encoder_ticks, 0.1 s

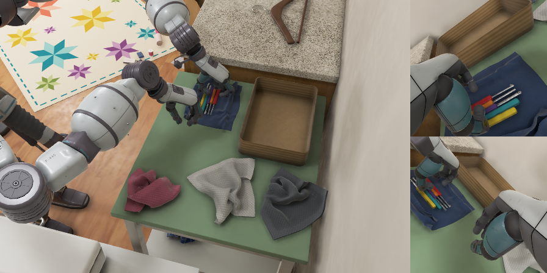R joints 104 36 -80 113 -132 73 -123, 718 17 106, 1 0 -100, 93 37 1, 13, tips 22 41 153, 30 75 154, 6 75 154. L joints 96 54 -77 107 44 -66 59, 778 229 29, -1 0 -100, -100 1 1, 18, tips 24 -31 133, 25 -85 135, 8 -54 93. Torso joints 400. Camera 1004 -855 1079, -16 63 -76, 97 23 -1
3231,2459,1136,3336,541,2881,646,13,22,41,153,30,75,154,6,75,154,3138,2661,1170,3267,2547,1297,2721,18,24,-31,133,25,-85,135,8,-54,93,400

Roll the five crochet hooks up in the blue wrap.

3231,2459,1136,3336,541,2881,646,13,22,42,153,29,75,154,6,74,154,3133,2663,1170,3273,2529,1301,2730,18,24,-31,133,26,-85,135,8,-54,93,400
